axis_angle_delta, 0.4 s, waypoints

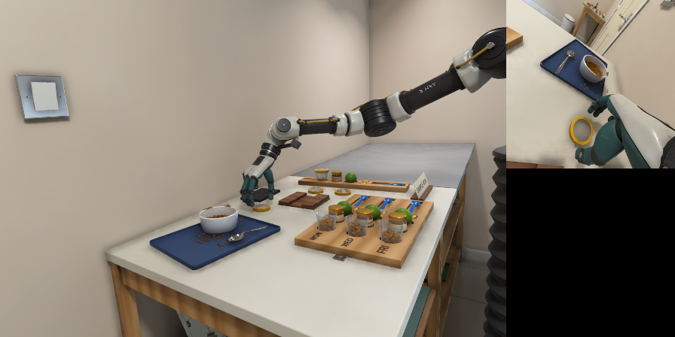R 438 -656 33, 0 1 -100, 100 8 0, 68, tips 15 5 124, 24 88 125, 6 89 125, -10 40 66, -21 39 59. Base. Camera 970 153 316, -53 -83 -18, -84 54 -7

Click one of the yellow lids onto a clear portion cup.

position: 0.0 -0.1 -0.5; rotation: -0.94 -0.11 -0.33 0.4; gripper: 6.9; thumb: 0.0 0.0 0.0; index: 0.0 0.0 0.0; middle: 0.0 0.0 0.0; ring: 0.0 0.0 0.0; little: 0.0 0.0 0.0
base: 0.0 0.0 0.0
